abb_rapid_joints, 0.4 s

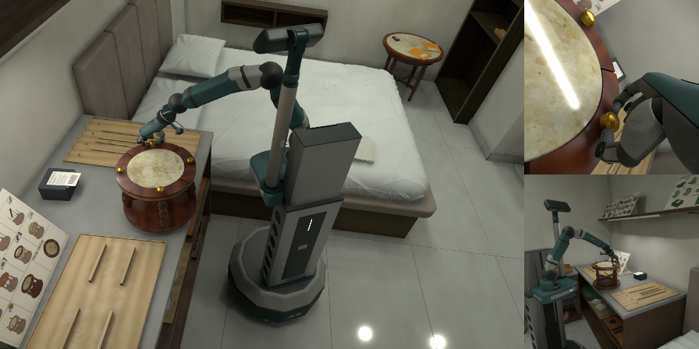R joints -74 24 95 22 -16, 231 593 1023, 17 -1 -98, 6 100 1, 12, tips 15 27 108, 20 64 108, 6 45 63. Torso joints 591. Base. Camera -960 662 2048, 63 -31 -71, -34 -93 11
MoveAbsJ [-73.5,24.1,95.0,22.5,-16.3], vmax, fine, tool0;
g_MoveTo 12.3;
Set_thumb [14.9,26.9,107.6];
Set_index [19.5,63.8,108.1];
Set_middle [6.4,44.6,62.9];
Set_torso [591.5];
Set_base [0.0,0.0,0.0];

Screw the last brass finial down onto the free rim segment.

MoveAbsJ [-72.7,24.4,94.8,23.6,0.7], vmax, fine, tool0;
g_MoveTo 0.0;
Set_thumb [19.1,38.8,101.6];
Set_index [20.7,50.1,101.4];
Set_middle [6.4,45.4,62.9];
